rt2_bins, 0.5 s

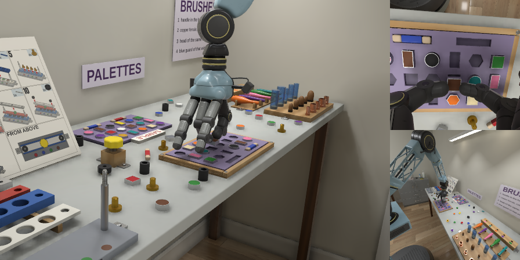R 645 116 33, -6 9 -99, 32 94 6, 16, tips 0 -23 158, 30 116 164, 0 17 160, -30 116 164. Camera 489 1177 375, 18 -94 -29, -98 -21 6

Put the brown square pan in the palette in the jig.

0 130 128 118 128 128 128 233 128 128 128 128 128 128 128 128 128 128 128 128
